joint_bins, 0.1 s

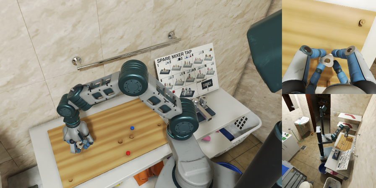R joints 48 -74 38 89 0 53 6, 567 71 66, 0 0 -100, 94 35 0, 30, tips 0 -25 157, 23 0 157, 0 24 157, -27 0 157. Torso joints 595. Base. Camera 55 463 916, 34 -66 -67, -88 -47 2

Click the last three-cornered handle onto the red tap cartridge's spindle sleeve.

127 129 127 127 128 130 128 24 128 128 128 128 128 128 128 128 128 128 128 128 128 128 128 128
